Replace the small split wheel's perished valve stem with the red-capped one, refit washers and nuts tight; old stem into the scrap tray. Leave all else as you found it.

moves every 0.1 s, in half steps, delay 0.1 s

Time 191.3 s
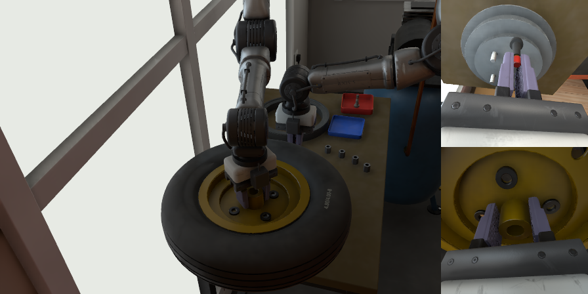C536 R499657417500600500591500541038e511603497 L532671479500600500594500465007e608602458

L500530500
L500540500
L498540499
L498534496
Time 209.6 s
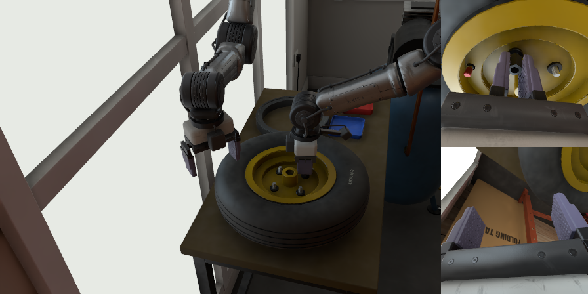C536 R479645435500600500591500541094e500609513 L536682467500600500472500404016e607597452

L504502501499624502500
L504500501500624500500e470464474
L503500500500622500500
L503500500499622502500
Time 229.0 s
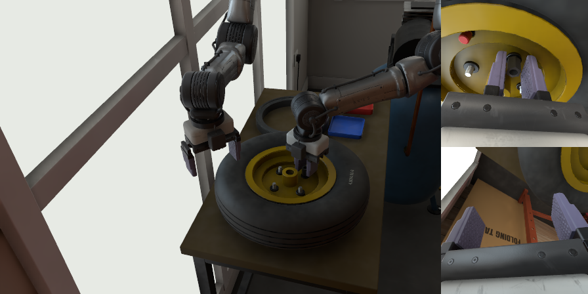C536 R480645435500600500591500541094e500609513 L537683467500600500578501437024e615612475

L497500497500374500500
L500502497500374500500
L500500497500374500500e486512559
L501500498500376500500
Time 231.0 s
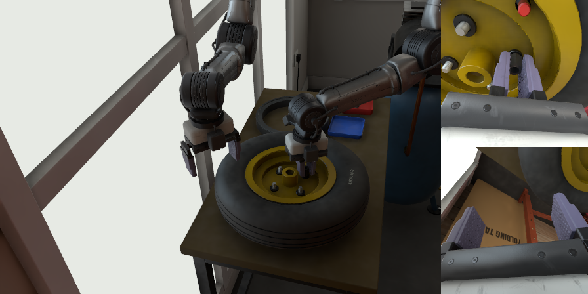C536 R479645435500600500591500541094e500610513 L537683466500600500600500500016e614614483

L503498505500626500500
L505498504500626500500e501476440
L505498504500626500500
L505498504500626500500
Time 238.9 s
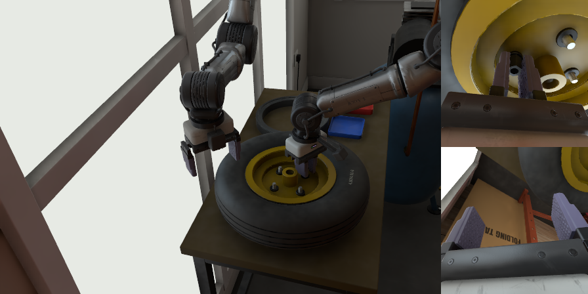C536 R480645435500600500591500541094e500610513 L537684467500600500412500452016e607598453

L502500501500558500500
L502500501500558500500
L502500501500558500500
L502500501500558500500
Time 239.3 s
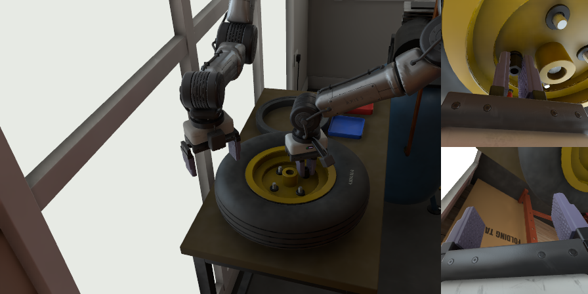C536 R479645435500600500591500541094e500609513 L537684467500600500400500491016e604595450

L502500501500560500500
L502500501500560500500
L502500501500490500500
hold
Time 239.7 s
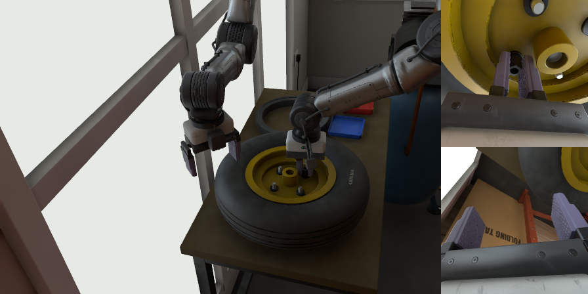C536 R480645435500600500591500541094e500609513 L537684467500600500405500530016e602592448

hold
hold
hold
L502500501500496500510
L502500501500496500506
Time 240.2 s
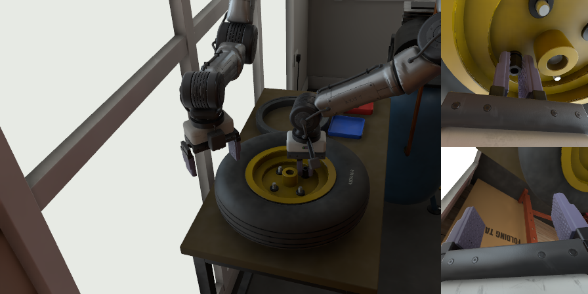C536 R480645435500600500591500541094e500609513 L537684467500600500402500518016e603593448

hold
hold
L498498499
L498486499
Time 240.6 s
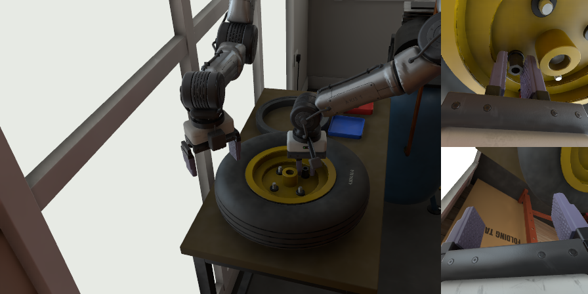C536 R480645435500600500591500541094e500609513 L537684467500600500401500517022e603593449

L498474499500498500500
L498460499500488500500
L497456503500472500495
L498462509500448500500
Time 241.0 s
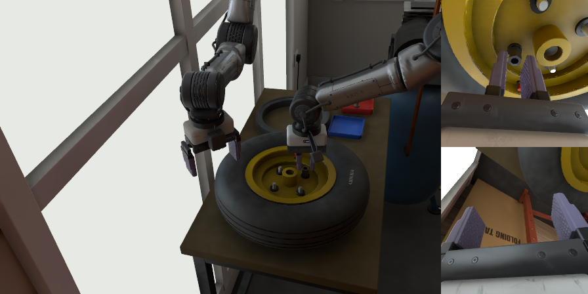C536 R480645435500600500591500541094e500609513 L537678467500600500401500511022e604592446

L497474513500424500500
L495486515500404500500e516526524
L493496518500392500500e515532534
L493500518500386500500e516538543
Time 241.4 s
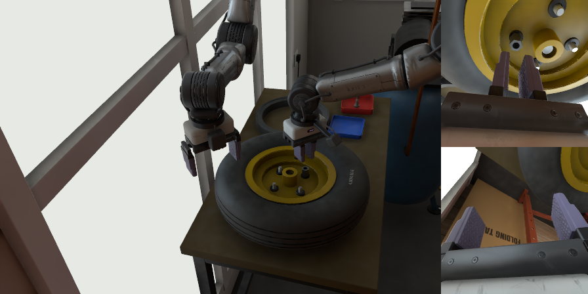C536 R480645435500600500591500541094e500609513 L536673469500600500410500456017e608594448

L494502519500384500500e517540548
L496500517500384500500e515538550
L494500516500382500500
L493500518500384500500
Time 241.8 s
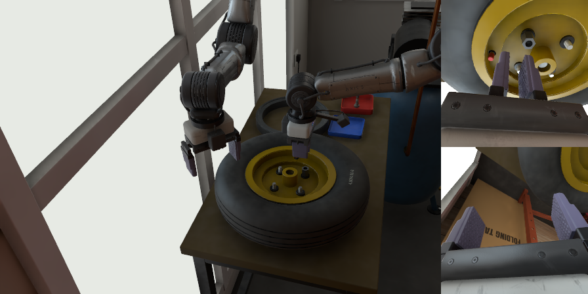C536 R480645435500600500591500541094e500609513 L535673473501600500472500404017e611602457

L494502519500384500500
L494500519500384500500
L494500516500386500500
L494500516500394500500e502522559
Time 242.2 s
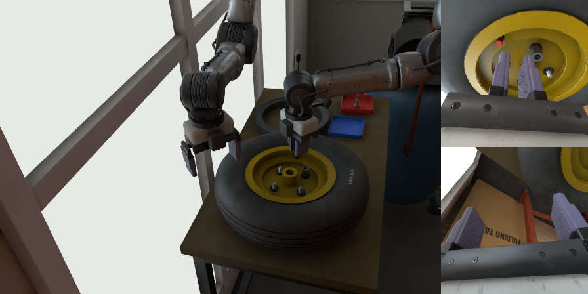C536 R480645435500600500591500541094e500609513 L534673476500600501552500414017e613610470

L495502515498406499500e500518552
L498500509498430499500
L498500506500454500500
L497500503499478502500
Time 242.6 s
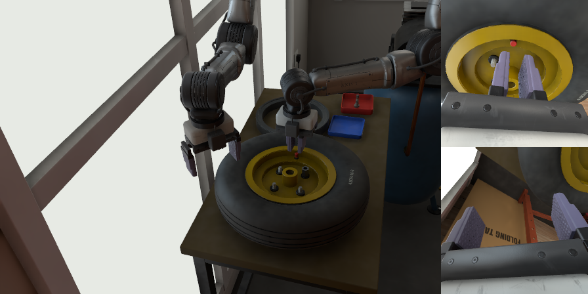C536 R480645435500600500591500541094e500610513 L533673479501600501591500458017e613614482

hold
L500500500500500500500
hold
hold
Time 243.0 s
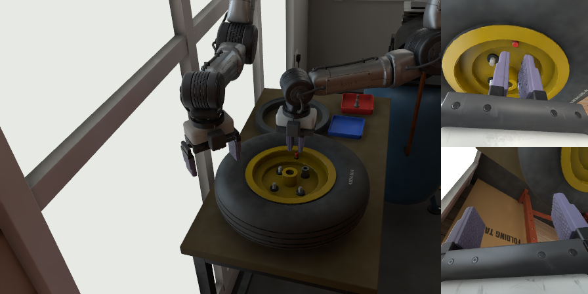C536 R480645435500600500591500541094e500609513 L533673479500600500593500464017e613614484

L500508500
L500518500
L500530500
L500536500
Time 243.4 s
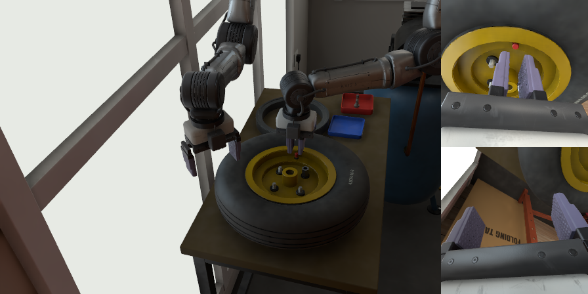C536 R480645435500600500591500541094e500610513 L533675479500600500593500464017e613614484

L498536499
L497532500
L500522500
L502514501
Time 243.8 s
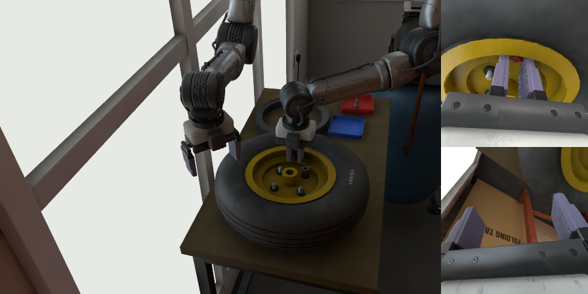C536 R480645435500600500591500541094e500610513 L532682479500600500593500464017e611614485

hold
L500502500
hold
L500500500500500500483
hold
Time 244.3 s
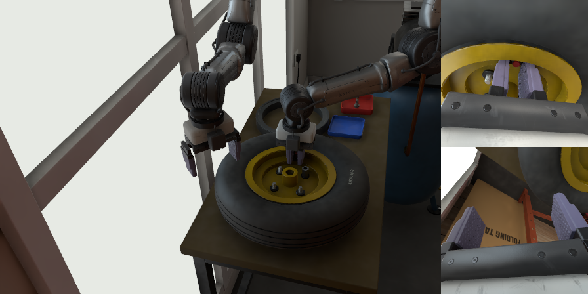C536 R480645435500600500591500541094e500609513 L532684479500600500593500464017e611614485

hold
hold
hold
hold
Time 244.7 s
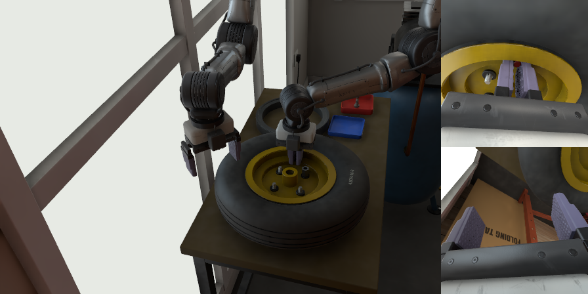C536 R480645435500600500591500541094e500609513 L532684479500600500593500464008e611614486

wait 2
L500496500
L500490500
L500484500
L500480500
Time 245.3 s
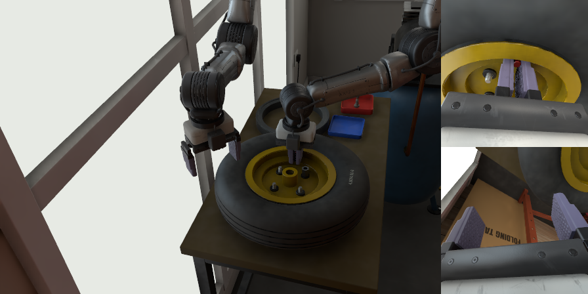C536 R480645435500600500591500541094e500609513 L532683479500600500593500464007e611614485

L500480500
L500482500
L500486500
L500490500
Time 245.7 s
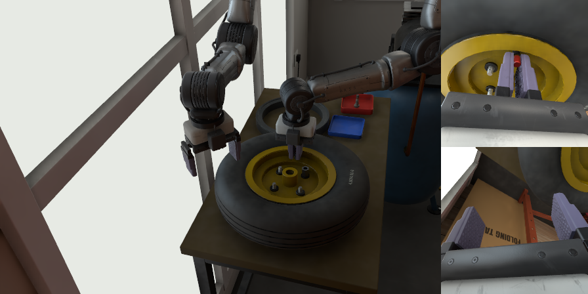C536 R480645435500600500591500541094e500610513 L532679479500600500593500464007e612614485

L500488500
L500486500
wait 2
L500484500
L500482500
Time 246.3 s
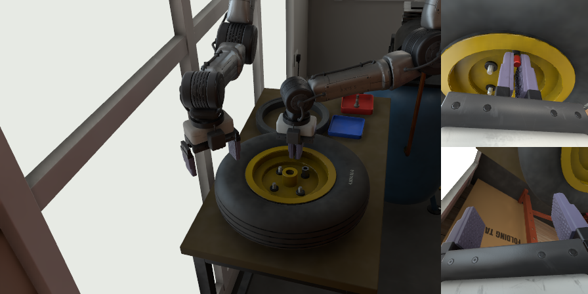C536 R479645435500600500591500541094e500610513 L533679479499600500593500464007e612615485

L498478499
L498474499
L498472499
L498470499
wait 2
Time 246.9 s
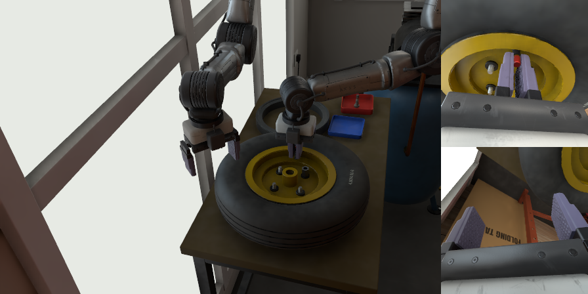C536 R479645435500600500591500541094e500610513 L532678479500600499593500464007e613615485

L501484498e501496490
L501496498503500500510
L501498498501500498509
hold
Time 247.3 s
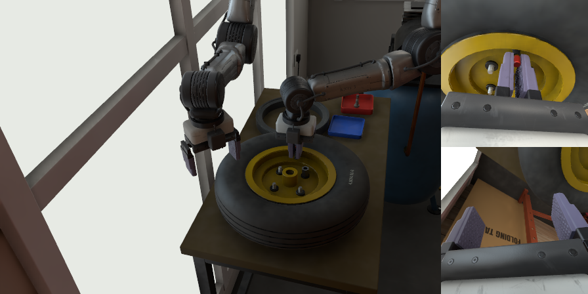C536 R480645435500600500591500541094e500609513 L532678479500600500593500464007e612614485

hold
hold
hold
L499498502
L500490500
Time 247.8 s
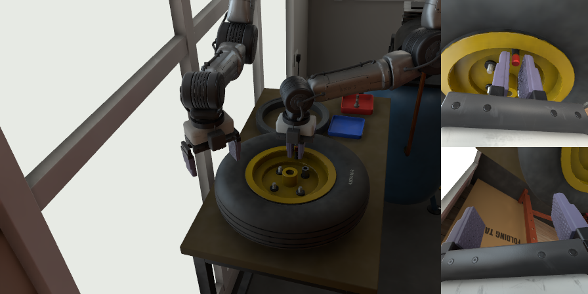C536 R480645435500600500591500541094e500609513 L533678479500600500593500464016e612614484

L500482500
L500476500
L503476503500502500510
L516482509500506500500
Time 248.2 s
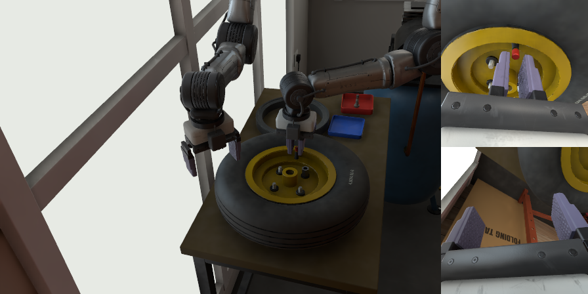C536 R480645435500600500591500541094e500609513 L533674479500600500593500464016e613614484

L537488516500512500500
L562496526500520500500
L584500537500530500500
L604502547500536500500e603498490
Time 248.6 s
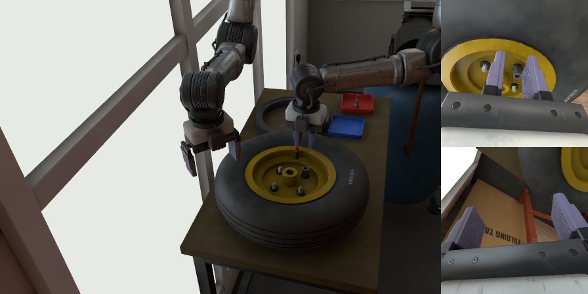C536 R480645435500600500591500541094e500609513 L541672483500600500589500454026e620615484

L616504552500540500500
L619516552501542498500
L615532550501540498500
L601554544500534500500
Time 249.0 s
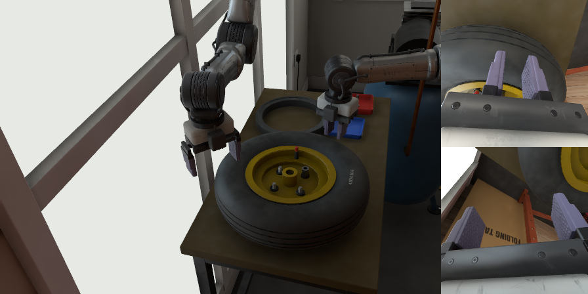C536 R480645435500600500591500541094e500609513 L565675494500600500572500431026e642614482

L582572536500528500500
L553580524500520500500
L528574513500512500500
L512556505e490504502
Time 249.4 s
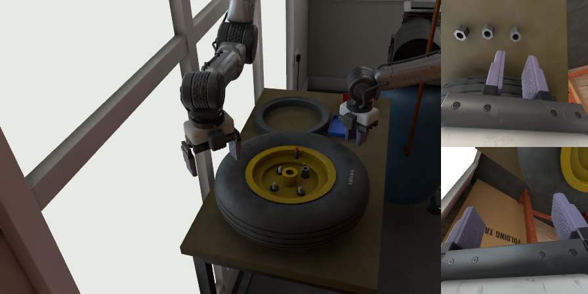C536 R480645435500600500591500541094e500609513 L580689500500600500559500419026e654612484

L504536501
L498516499
hold
L500500500
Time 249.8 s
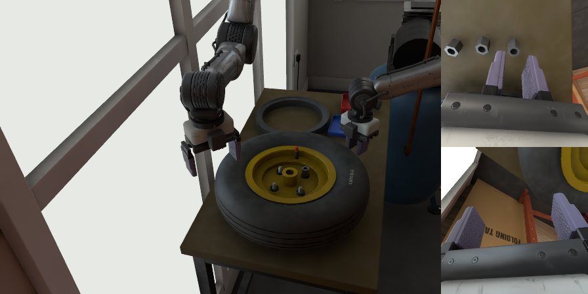C536 R480645435500600500591500541094e500609513 L581696501500600500558500418026e652613485

hold
L500500500
hold
hold
hold
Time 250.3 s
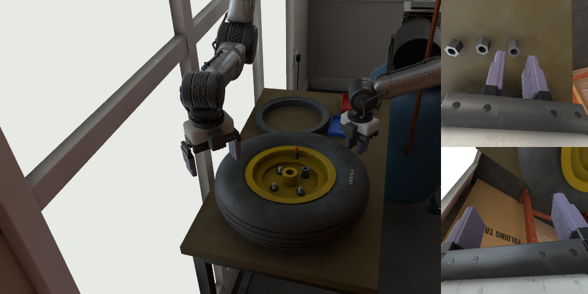C536 R480645435500600500591500541094e500609513 L581696501500600500558500418026e652613485

L499500502
hold
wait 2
L501510498
L500522497
